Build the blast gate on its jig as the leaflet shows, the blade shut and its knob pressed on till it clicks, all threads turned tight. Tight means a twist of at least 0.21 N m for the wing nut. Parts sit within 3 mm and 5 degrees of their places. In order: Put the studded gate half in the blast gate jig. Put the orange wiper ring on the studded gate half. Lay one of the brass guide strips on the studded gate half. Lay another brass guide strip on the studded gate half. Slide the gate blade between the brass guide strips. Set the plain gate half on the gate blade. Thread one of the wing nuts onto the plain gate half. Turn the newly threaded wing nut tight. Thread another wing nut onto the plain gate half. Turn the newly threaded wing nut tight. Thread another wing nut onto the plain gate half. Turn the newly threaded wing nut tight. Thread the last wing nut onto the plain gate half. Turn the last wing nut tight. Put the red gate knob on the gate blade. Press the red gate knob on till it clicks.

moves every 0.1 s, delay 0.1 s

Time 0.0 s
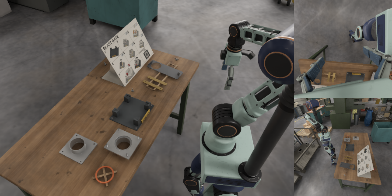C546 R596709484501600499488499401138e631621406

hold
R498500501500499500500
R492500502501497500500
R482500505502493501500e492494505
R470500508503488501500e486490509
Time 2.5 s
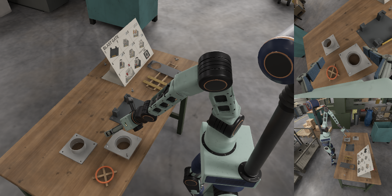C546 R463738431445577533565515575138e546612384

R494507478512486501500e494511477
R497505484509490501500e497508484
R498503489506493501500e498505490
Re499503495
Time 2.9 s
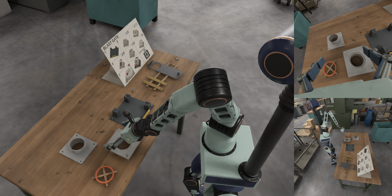C546 R460741422437570534548501587138e543617373

R499500499
hold
hold
R501509500500500500481
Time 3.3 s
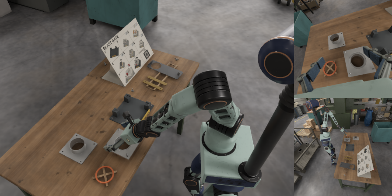C546 R460741422437570534547500588138e542617371

R502519501500500500460e482513490
R502524503500500500460e478517489
R502524503500500500460e477518492
R502523502500500500460e478517494
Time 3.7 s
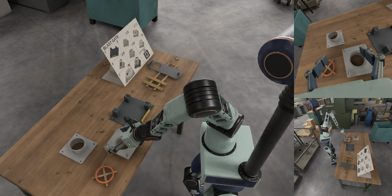C546 R460749422437570534547500588113e536622368

R502524501500500500460
R502525502500500500471
R502526502
R501526501
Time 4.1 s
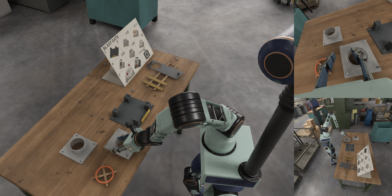C546 R461760423436569534547500588063e526631365

R500525499
R500523500
R500521500
R500518500
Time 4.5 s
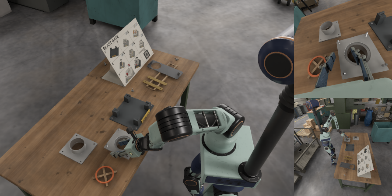C546 R461770424437569534547500588063e517642362

R500515500e489513501
R500509500e493507502
R501503500
hold
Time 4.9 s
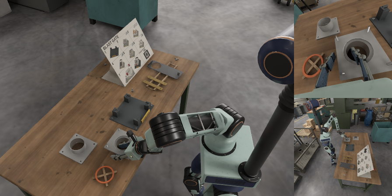C546 R461776423436569534547500588063e513648361

R500500500500500499460
R500500500500500500460
R500500500500500500460
R500500500500500500460
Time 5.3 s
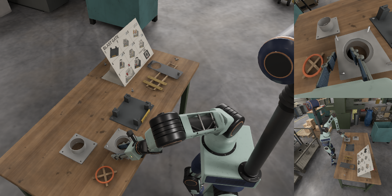C546 R462776423437569534547500588049e513648361

R500500500500500500460
R500500500500500500490
R500500500500500500490
R500500500500500500490
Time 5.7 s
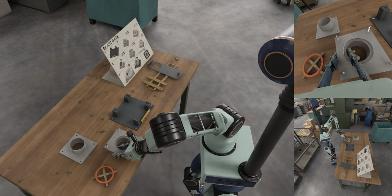C546 R462776423437570534547499588037e513648361

hold
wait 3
R500492500
R500482501
R500470501
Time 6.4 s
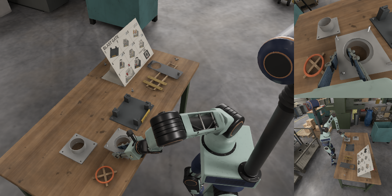C546 R461774423437570534547500588036e514647361

R501462500
R501462500
R500467500
R499477500
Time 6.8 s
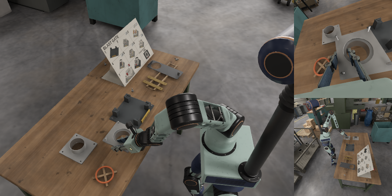C546 R462759423437570534547500588036e524632365

R500486500
hold
hold
R500499500
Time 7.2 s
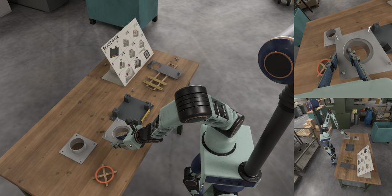C546 R462754423437570534547500588036e530627367

hold
hold
B500498499
B499494496
B498490493
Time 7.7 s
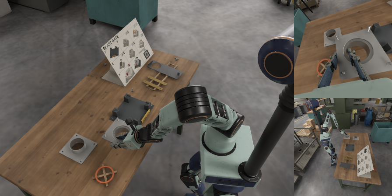C546 R462754424437570534547500588036e530627367

B497486490
B496482487
B496479485
B495475483
